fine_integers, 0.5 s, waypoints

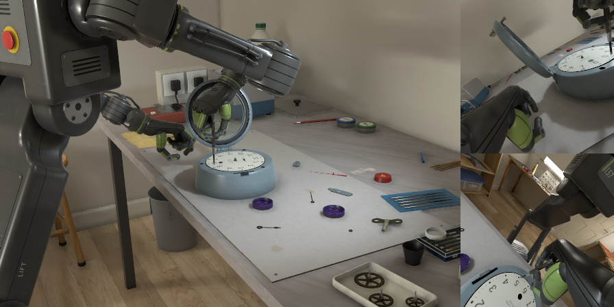R 361 -135 130, -11 4 -99, -97 22 12, 0, tips 17 35 107, 19 52 108, 7 45 63, -10 43 56, -22 41 51. L 449 45 25, 16 -34 -93, -83 47 -31, 3, tips 17 -34 107, 18 -60 107, 6 -43 74, -10 -40 66, -21 -39 59. Base. Camera -638 -989 554, 74 59 -33, 61 -79 -4
36062,-13495,12960,19185,-24050,-1552,0,1695,3544,10674,1896,5250,10817,664,4472,6283,-1042,4285,5607,-2174,4148,5111,44905,4542,2548,14905,-26669,5903,266,1744,-3387,10662,1830,-5969,10739,610,-4337,7416,-1002,-4020,6618,-2142,-3928,5942,0,0,0

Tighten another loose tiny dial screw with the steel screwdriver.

35846,-13639,12652,19636,-23642,-1548,49,1888,4836,9990,2194,4041,9981,664,4476,6284,-1063,4305,5584,-2119,4124,5168,44920,4516,2536,15068,-26673,5786,289,1731,-3370,10672,1816,-5985,10745,583,-4308,7440,-1012,-3997,6526,-2110,-3931,5949,22,-8,4
